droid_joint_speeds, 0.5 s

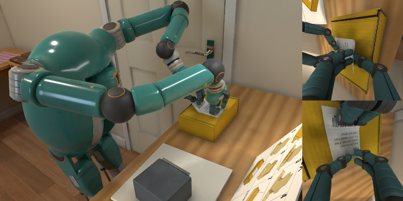R joints 96 24 -67 63 101 -67 -22, 547 124 973, 0 51 -86, 22 84 50, 4, tips 0 -11 145, 12 11 147, -12 11 146. L joints 99 70 -87 136 51 -68 84, 464 136 979, 60 -14 -79, -76 21 -62, 0, tips 0 8 145, 12 -6 146, -12 -5 145. Torso joints 468. Base. Camera 719 -694 1503, -42 75 -51, 89 44 -9

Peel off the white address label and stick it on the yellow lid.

[-0.02, 0.05, -0.02, 0.23, -0.06, 0.05, 0.18, 0.94, 0.000, -0.002, -0.001, 0.000, 0.000, 0.000, 0.000, 0.000, 0.000, 0.00, 0.01, 0.00, 0.00, 0.01, 0.02, -0.02, 1.00, 0.000, 0.000, 0.000, 0.000, 0.000, 0.000, 0.000, 0.000, 0.000, 0.000, 0.000, 0.000, 0.000]
